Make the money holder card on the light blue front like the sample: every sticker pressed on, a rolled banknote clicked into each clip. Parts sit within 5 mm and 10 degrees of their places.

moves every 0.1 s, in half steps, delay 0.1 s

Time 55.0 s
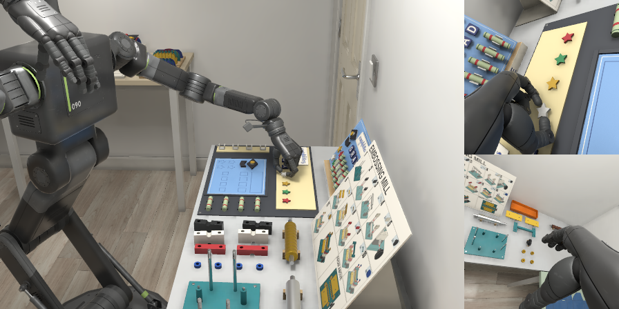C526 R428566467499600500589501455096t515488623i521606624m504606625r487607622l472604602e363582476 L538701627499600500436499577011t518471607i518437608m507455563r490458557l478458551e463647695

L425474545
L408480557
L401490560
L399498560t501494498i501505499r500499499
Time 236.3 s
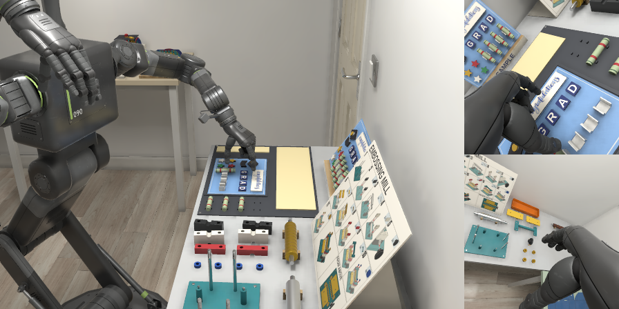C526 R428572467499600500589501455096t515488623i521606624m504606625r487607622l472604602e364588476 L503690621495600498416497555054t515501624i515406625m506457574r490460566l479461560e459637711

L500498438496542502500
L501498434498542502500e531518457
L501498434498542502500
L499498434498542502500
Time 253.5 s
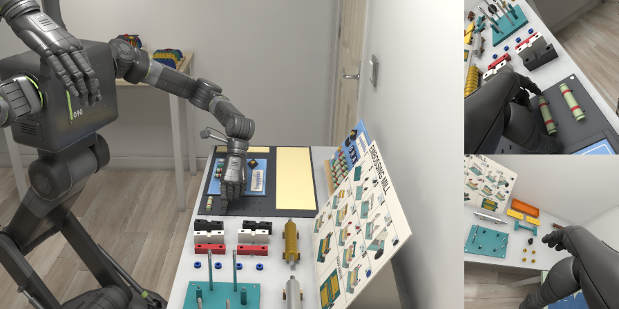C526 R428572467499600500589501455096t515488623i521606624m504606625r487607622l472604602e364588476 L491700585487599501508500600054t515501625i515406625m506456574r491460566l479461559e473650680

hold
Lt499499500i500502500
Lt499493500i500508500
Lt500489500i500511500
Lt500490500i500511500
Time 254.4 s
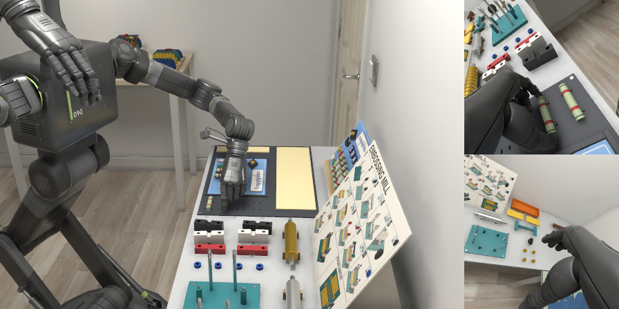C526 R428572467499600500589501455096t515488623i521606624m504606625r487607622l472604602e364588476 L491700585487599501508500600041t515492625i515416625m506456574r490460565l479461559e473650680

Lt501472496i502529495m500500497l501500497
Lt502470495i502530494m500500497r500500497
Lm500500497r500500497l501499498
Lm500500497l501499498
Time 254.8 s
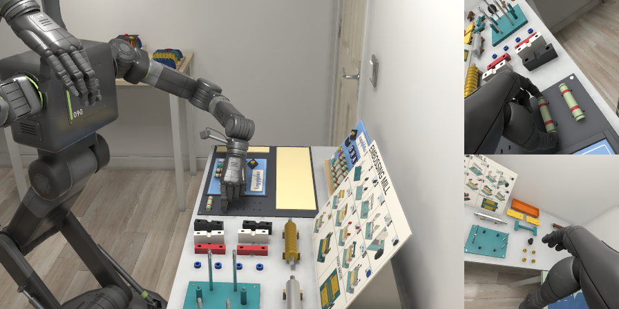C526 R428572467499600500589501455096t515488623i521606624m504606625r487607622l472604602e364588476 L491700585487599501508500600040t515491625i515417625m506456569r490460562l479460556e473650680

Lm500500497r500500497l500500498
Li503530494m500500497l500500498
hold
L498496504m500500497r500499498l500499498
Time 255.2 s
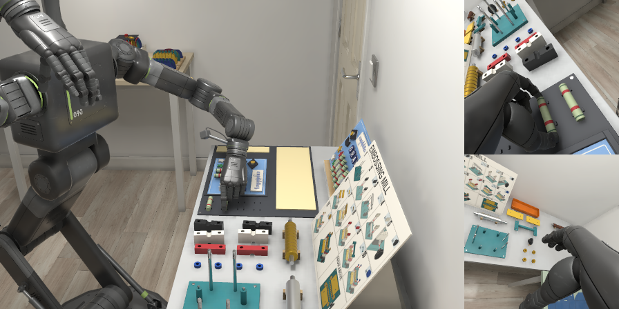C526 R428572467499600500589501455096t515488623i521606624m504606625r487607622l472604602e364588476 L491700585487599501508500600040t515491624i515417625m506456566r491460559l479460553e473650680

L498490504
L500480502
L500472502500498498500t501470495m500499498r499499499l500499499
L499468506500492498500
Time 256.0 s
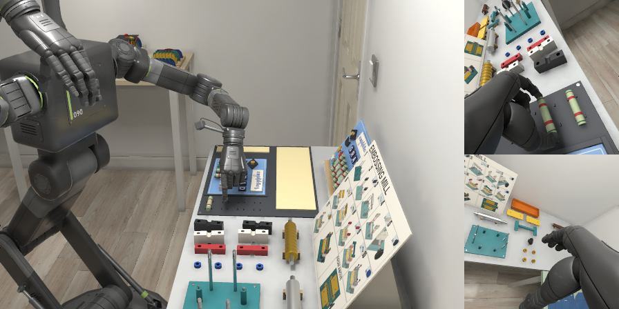C526 R428572467499600500589501455096t515488623i521606624m504606625r487607622l472604602e364588476 L491691586489599500493499600040t515491624i515417625m506455562r490458556l478458551e474647684

L497492528502456498500
L497498532502456496500
L496498536502456496500
L496500540502458498500
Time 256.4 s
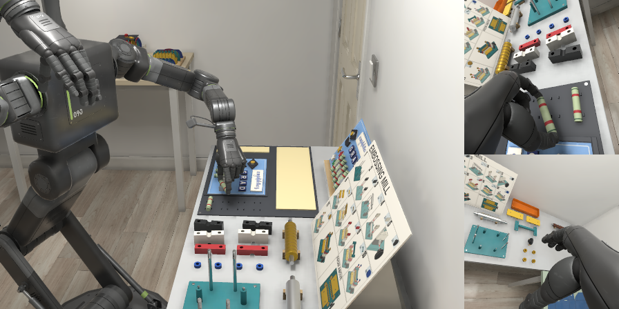C526 R428572467499600500589501455096t515488623i521606624m504606625r487607622l472604602e364588476 L490690592491600499464498593040t515491624i515417625m506455562r490458556l478458551e471645691

L496498540502458498500
L496498542502458498500
L496498544502456496500
L496500544502458496500
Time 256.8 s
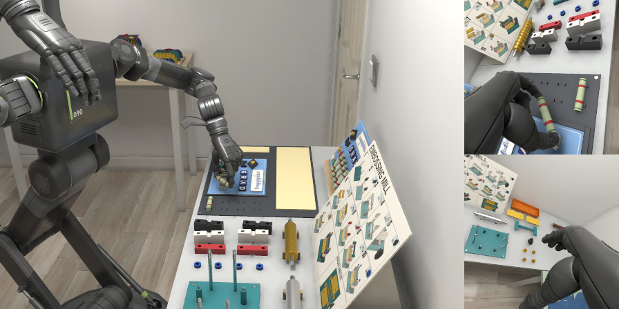C526 R428572467499600500589501455096t515488623i521606624m504606625r487607622l472604602e364588476 L490690601494600498436498577040t515491624i515417625m506455562r490458556l478458551e466645699

L497498544502456496500
L498500542502458498500
L496500540504458498500
L496500536504458498500
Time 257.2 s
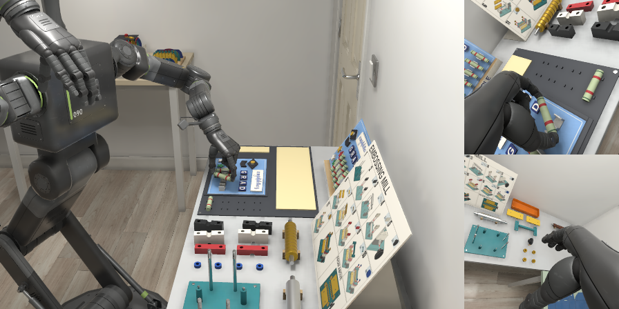C526 R428572467499600500589501455096t515488623i521606624m504606625r487607622l472604602e364588476 L489690608496600498419498558040t515491624i515417625m506455562r490458556l478458551e463645702

L497500532502456498500
L497506530502456496500
L497512526504458496500
L498516520504458498500
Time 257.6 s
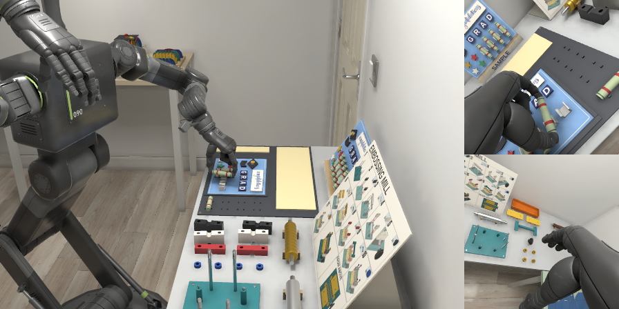C526 R428572467499600500589501455096t515488623i521606624m504606625r487607622l472604602e364588476 L489691615499600499404499529040t515491624i515417625m506455562r490458556l478458551e461648702

L498516516502464498500e498524480
L499514510502472498500e502516484
L499508506502484498500e501510490
L502504502
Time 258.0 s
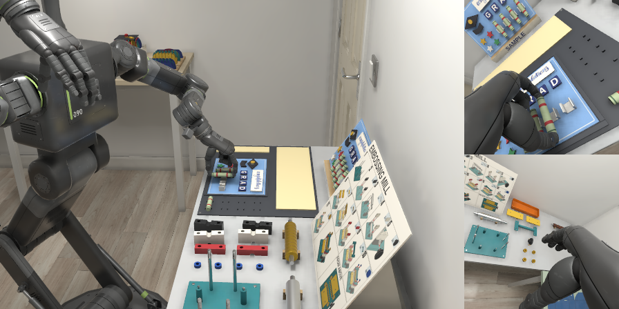C526 R428572467499600500589501455096t515488623i521606624m504606625r487607622l472604602e364588476 L489694617500600500400500509040t515491624i515417625m506455562r490458556l478458551e461652699

L500502502
hold
hold
L500504500500498500500
L500510500
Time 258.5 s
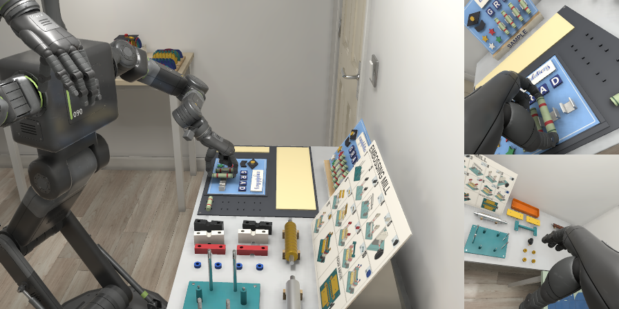C526 R428572467499600500589501455096t515488623i521606624m504606625r487607622l472604602e364588476 L489694617500600500400500508040t515491624i515417625m506455562r490458556l478458551e460653698

L500516500
L500518500
L500516500498500500500
L500514502
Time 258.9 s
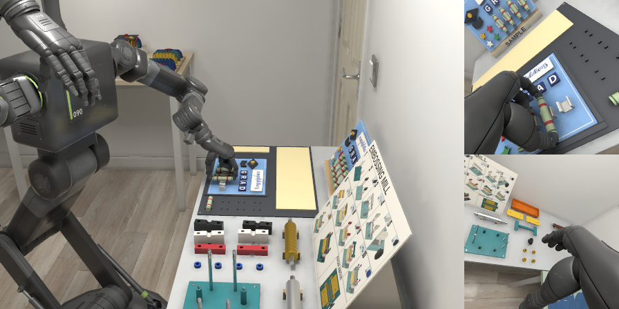C526 R428572467499600500589501455096t515488623i521606624m504606625r487607622l472604602e364588476 L489697617500600500400500507040t515491624i515417625m506455562r490458556l478458551e460654698

L500512502
L500514502
L500514500
L500518502
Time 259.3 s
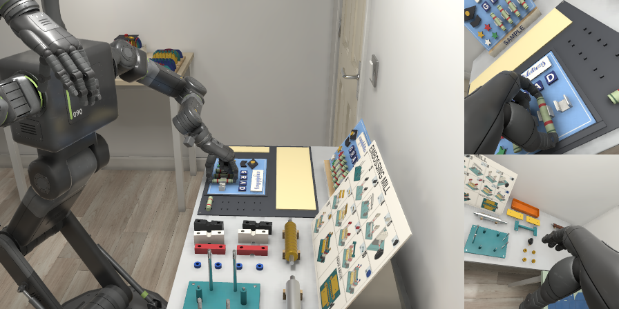C526 R427572467500600500589500455096t515488623i521606624m504606625r487607622l472604602e364588476 L489699617501600499400501507040t515492624i515417625m506455562r490458556l478458551e459654699

hold
Lt502471496i503528495r500499500
L500508504
L500500504
L500498504t502472496i503527495
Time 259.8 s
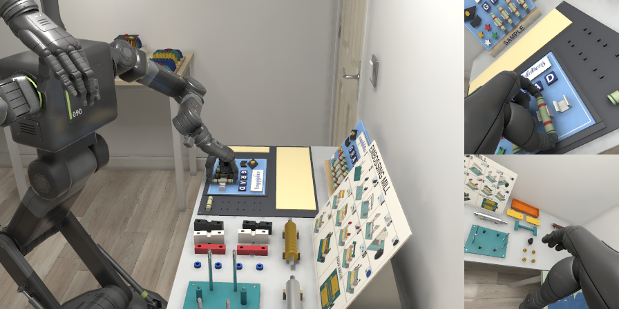C526 R427572467500600500589500455096t515488623i521606624m504606625r487607622l472604602e364588476 L489699617501600499400501507040t514492624i514417625m506455562r490457556l478458551e459655699

L500496502t501479498i502521498
Lt500493500i500507500
Lt500501500i500499500
Lt500501500i500499500
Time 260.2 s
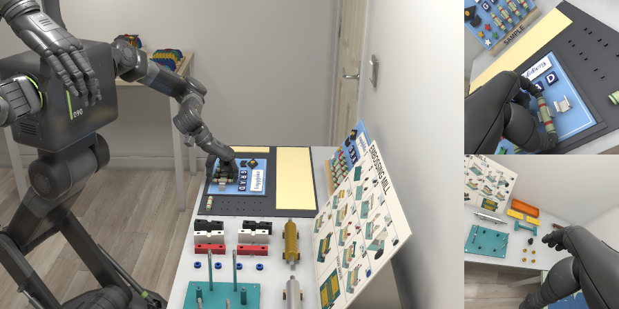C526 R428572467499600500589501455096t515488623i521606624m504606625r487607622l472604602e364588476 L489699617500600500400500507042t514492624i514416625m506455562r490457556l478458551e459654698

Lt500501500i500498500
L500498502t500502500i500498500
Lt500505500i500495500m500501502r500501501l500501501
Lt500506500i500493500m500501506r500500503
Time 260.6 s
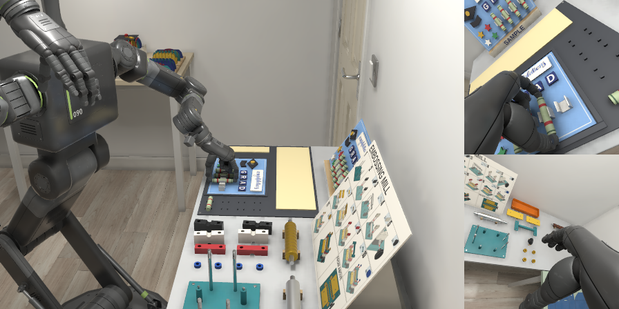C526 R428572467499600500589501455096t515488623i521606624m504606625r487607622l472604602e364588476 L489699617500600500400500507045t514494624i514414625m506455562r490457556l478458551e459654699

Lt501504500m500502507r500502506l501502505
Lt501501500i500498500m500501507r500501504l501501504
L500498500m500500506r500503504
L500486500r500502503l501501503
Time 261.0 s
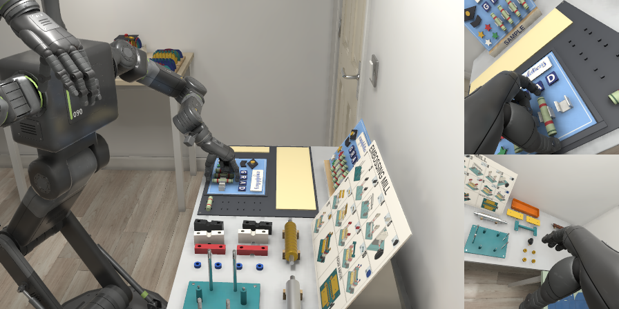C526 R428572467499600500589501455096t515488623i521606624m504606625r487607622l472604602e364588476 L489699617500600500400500507052t515499624i514407625m506457570r490459561l479460555e459654699

L502474500m500499503r500501503
L514474501r500500502l500501503
L530484503r500500502l500500502
L548492503r500499502
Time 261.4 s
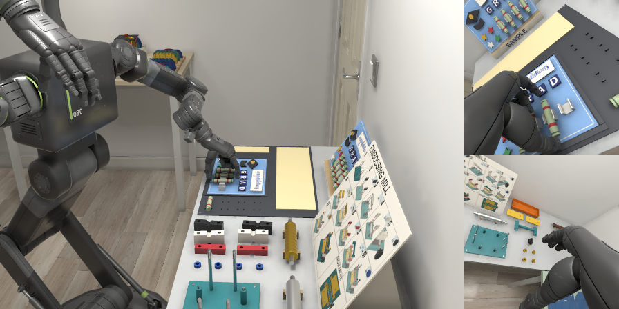C526 R428572467499600500589501455096t515488623i521606624m504606625r487607622l472604602e364588476 L489695617500600500400500507052t515499624i514408625m506456574r490460564l479461558e460653698

L558496502
L550502501l500500501
L534506501
L516508500
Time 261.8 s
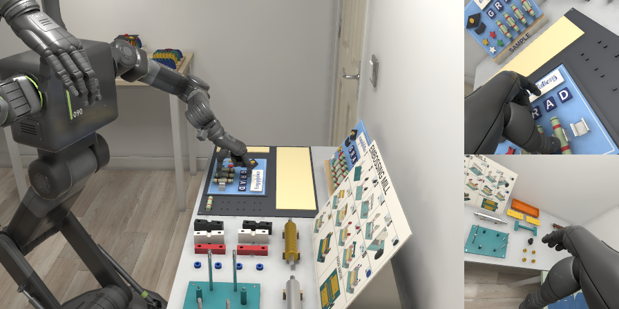C526 R428572467499600500589501455096t515488623i521606624m504606625r487607622l472604602e364588476 L499695617500600500400500507052t515499624i514408625m506456574r490460566l479461559e462652698

L506510501
L500518500
L500524502e500500500
L498524504i501500500e498502500
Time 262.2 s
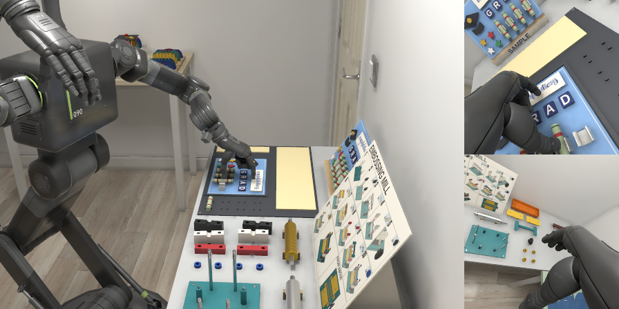C526 R427572467500600500589500455096t515488623i521606624m504606625r487607622l472604602e364588476 L502696617500600499400500507053t514500624i514408625m506456574r490459566l479461560e462652697

Le496504502
Lt502497501
L496522504
Lt503496501
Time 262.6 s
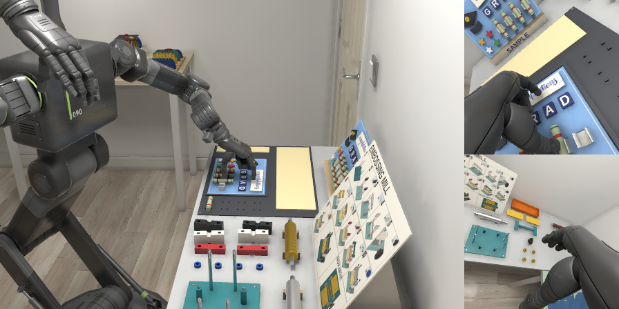C526 R427572467500600500589500455096t515488623i521606624m504606625r487607622l472604602e364588476 L502697617499600499400499507054t514501624i515408625m506456574r490459566l479461560e462651697

L496514504
L496500504
L498490504t503496501
L500484502
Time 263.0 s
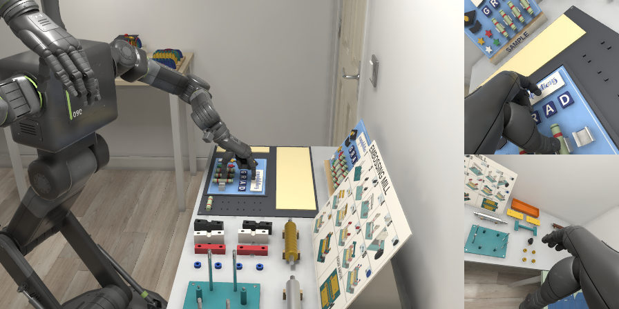C526 R427572467500600500589501455096t515488623i521606624m504606625r487607622l472604602e364588476 L501696617498600500400498508051t515498625i515408625m506456574r490459566l479461560e462651697

L498480500500502498500t500502500i500498500
L496478498500508500500t499504499
L495476493498520500500
L493474491498532500500
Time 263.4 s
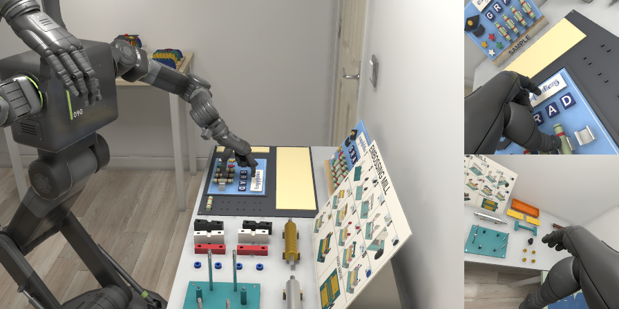C526 R428572467499600500589501455096t515488623i521606624m504606625r487607622l472604602e364588476 L501693617499600500401499511053t516499625i515406625m506456574r490459566l479461560e463650698

L487480487498540502500t499501500
L486488480498542504500
L482496476498542504500
L479498472498542504500
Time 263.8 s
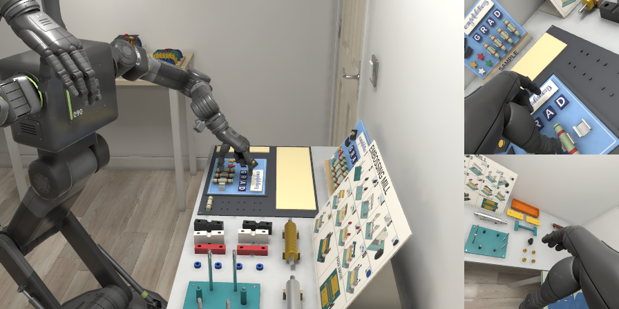C526 R428572467499600500589501455096t515488623i521606624m504606625r487607622l472604602e364588476 L499690614498600499406499533055t515501624i515406625m506456574r490459566l479461560e463646701

L475498467496542504500
L475498465496544504500
L474500463496544502500
L472500463498542502500
